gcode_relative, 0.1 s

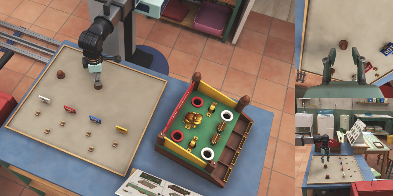R 41 -597 81, 1 0 -100, 50 -87 0, 47. Base. Camera 468 -1203 1147, -16 48 -86, 93 37 4

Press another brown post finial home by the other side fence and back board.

G91 G1 X-0.2 Y0.1 Z-0.4
